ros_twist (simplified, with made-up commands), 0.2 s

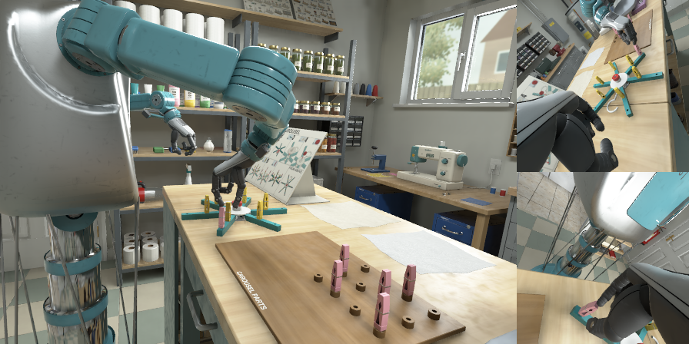R 322 -221 89, 2 -2 -100, -60 80 -3, 12, tips 15 27 124, 15 64 125, 7 43 74. L 376 164 154, 0 0 -100, -50 87 0, 6, tips 17 -31 107, 18 -62 108, 6 -44 74. Base. Camera -95 -855 316, 62 76 -19, 78 -62 5

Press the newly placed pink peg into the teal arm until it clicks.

right_twist: {linear: {x: 0.000, y: -0.001, z: -0.028}, angular: {x: 0.00, y: 0.00, z: 0.00}}
right_gripper: {position: 0.013}
right_thumb: {thumb_x: 0.000, thumb_y: 0.000, thumb_z: 0.000}
right_index: {index_x: 0.000, index_y: 0.000, index_z: 0.000}
right_middle: {middle_x: 0.000, middle_y: 0.000, middle_z: 0.000}
left_twist: {linear: {x: 0.000, y: 0.000, z: 0.000}, angular: {x: 0.00, y: 0.00, z: 0.00}}
left_gripper: {position: 0.007}
left_thumb: {thumb_x: 0.000, thumb_y: 0.000, thumb_z: 0.000}
left_index: {index_x: 0.000, index_y: 0.000, index_z: 0.000}
left_middle: {middle_x: 0.000, middle_y: 0.000, middle_z: 0.000}
cmd_vel: {linear: {x: 0.000, y: 0.000}, angular: {z: 0.00}}
